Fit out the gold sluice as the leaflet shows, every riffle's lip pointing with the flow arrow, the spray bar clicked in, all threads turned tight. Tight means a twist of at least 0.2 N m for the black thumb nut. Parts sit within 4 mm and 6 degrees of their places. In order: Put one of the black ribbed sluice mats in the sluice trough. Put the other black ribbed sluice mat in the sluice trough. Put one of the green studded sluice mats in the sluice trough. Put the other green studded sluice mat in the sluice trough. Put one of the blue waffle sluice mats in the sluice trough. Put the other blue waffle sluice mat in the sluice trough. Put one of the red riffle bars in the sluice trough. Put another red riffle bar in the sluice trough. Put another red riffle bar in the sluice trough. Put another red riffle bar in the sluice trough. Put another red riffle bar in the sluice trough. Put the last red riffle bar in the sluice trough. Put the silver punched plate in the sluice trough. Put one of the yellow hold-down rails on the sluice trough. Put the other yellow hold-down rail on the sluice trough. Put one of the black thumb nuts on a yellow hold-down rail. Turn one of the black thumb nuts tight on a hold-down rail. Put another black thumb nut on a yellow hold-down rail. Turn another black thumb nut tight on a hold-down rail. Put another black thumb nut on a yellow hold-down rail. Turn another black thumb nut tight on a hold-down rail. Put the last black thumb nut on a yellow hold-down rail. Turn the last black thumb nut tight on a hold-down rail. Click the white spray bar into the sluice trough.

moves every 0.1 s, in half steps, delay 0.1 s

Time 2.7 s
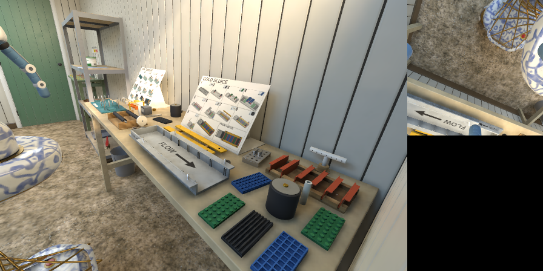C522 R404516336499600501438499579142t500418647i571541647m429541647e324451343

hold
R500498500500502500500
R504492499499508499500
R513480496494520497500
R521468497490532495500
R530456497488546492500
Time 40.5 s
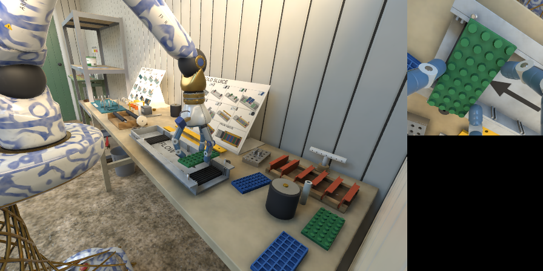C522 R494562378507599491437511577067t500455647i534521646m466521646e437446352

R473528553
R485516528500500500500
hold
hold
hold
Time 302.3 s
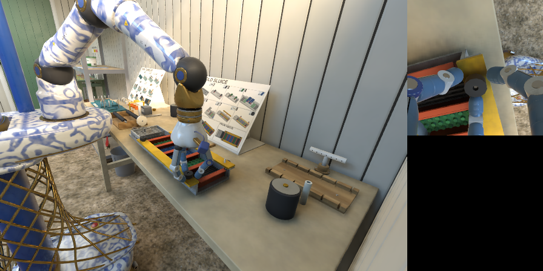C522 R491567358499600500401499512032t500476646i521511647m479513647e429467396

R491460514500492500500
R473450536500478500500
R448462567500460500500
R432476588500448500500e441420533
R426486596501442501500
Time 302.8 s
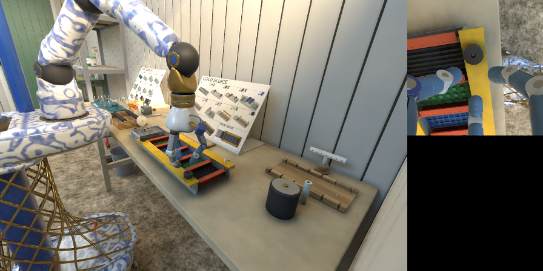C522 R485559366500600500400500495034t500475646i522512647m478513647e423456401

R424492598501436501500
R425496599501432501500
R425498599500430503500
R425500599501428504500
R427498601503424503500e448468526
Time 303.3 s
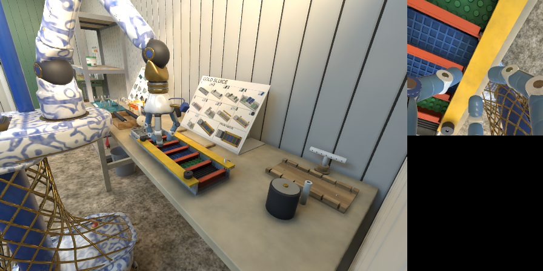C522 R464557393501600499421500439034t500475646i522512647m478513647e407439411

R427498601501422501500e447470525
R430498603501420501500
R435500607500418503500
R449500613500416503500
R469500619503414503500
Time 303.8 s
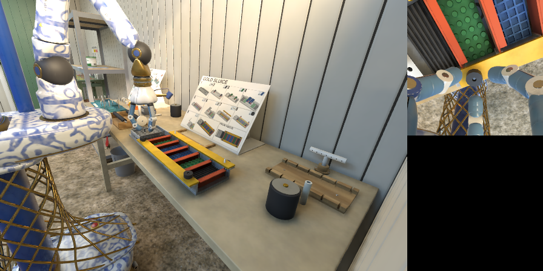C522 R445557420501600499482499402034t500475646i522512647m478513647e393431420

R477500622503414503500
R478500624501414501500
R470500623501414501500
R461500620503414503500e513504517
R450500617503414503500e513506517
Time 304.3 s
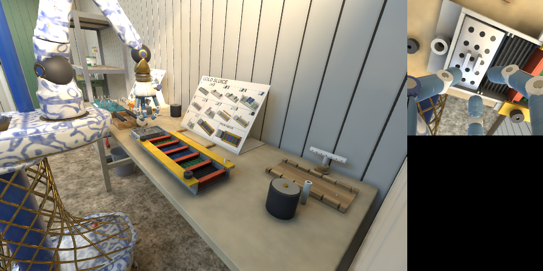C522 R437556452501600499558499418034t500475646i522512647m478513647e392430429

R442500611503414500500e513506523
R431500608503414500500
R423500602501418501500
R414500593503418503500
R406500584503420503500
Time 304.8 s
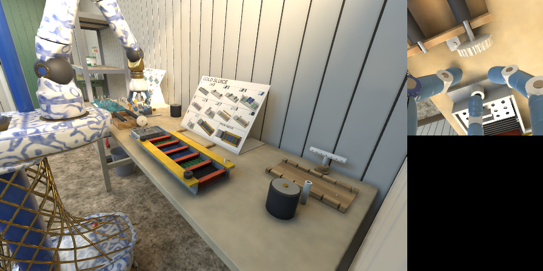C522 R420556480501600499599499485034t500475646i522512647m478513647e395431436

R398500575501422501500e513510532
R393500567501424501500
R387500558501426501500
R383500551501430501500
R389500557501432504500
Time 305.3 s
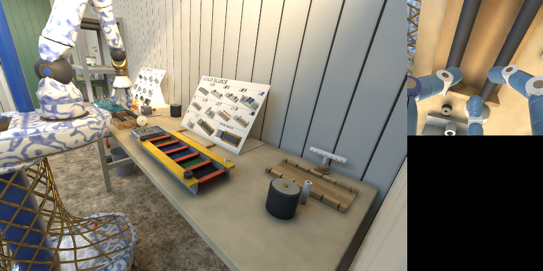C522 R393556499501600499584499554034t500475646i522512647m478513647e396433446

R401500570501436504500e527532570
R415502582500444503500e527542582
R427502584501450501500e517544583
R445500567501462501500e507536564
R464500544501476501500e503524541
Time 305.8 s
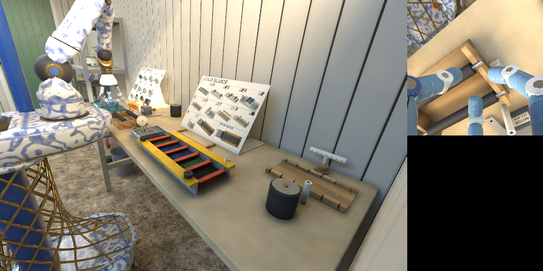C522 R368557518500600499542501591034t500475646i522512647m478513647e399442465

R484500523503488500500e499514520
R494500508
R499498501
hold
hold
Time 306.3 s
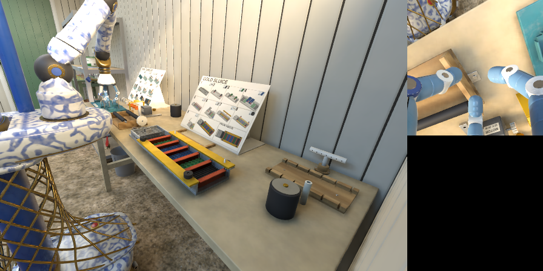C522 R363557524500600500531500595034t500475646i522512647m478513647e399445471

B500499500
B500494500
B500487500
B500479500
B500473500
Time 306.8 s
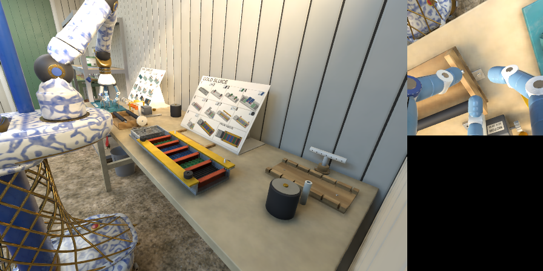C522 R366557522500600500531500595034t500475646i522512647m478513647e401445469

B500467500
B500461500
B500455500
B500450500
B500446500
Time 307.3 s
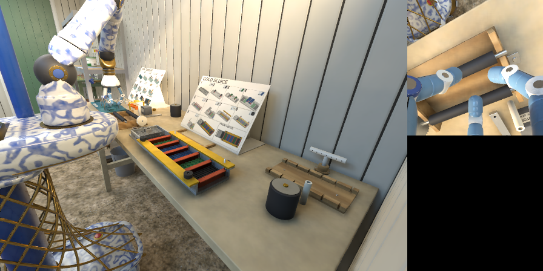C522 R379557505500600500531500595034t500475646i522512647m478513647e413445454

B500443500
B500440500
B500438500
B500438500
B499438500
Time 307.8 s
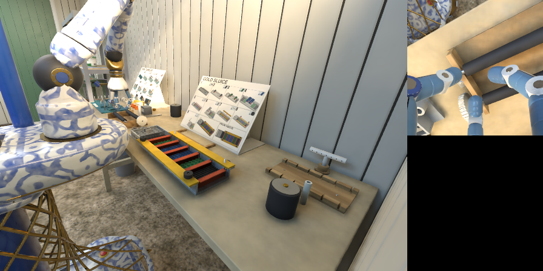C522 R399556480500600500531500595034t500475646i522512647m478513647e433445430

B499439500
B500440500
B500443500
B500446501
R500500500 B500450500
